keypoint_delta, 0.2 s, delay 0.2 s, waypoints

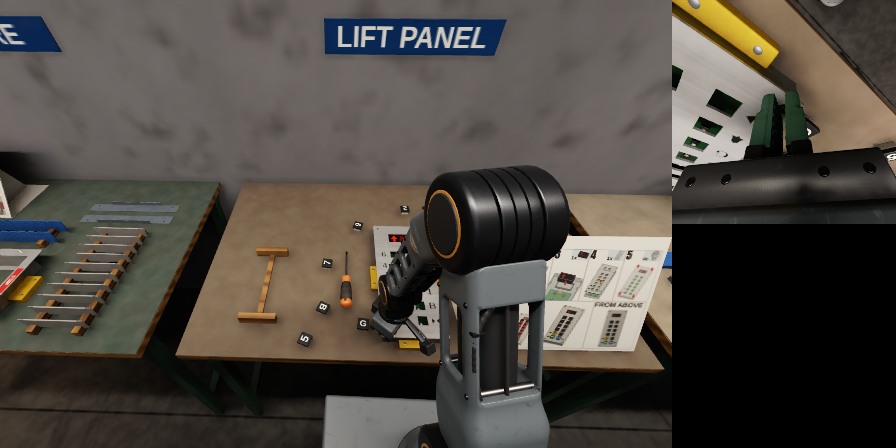R 129 706 322, 1 100 2, -67 2 -75, 7. Base. Camera 758, 0 72 70, 100 0 0

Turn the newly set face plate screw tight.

R499501501516500493487500503 B500500500
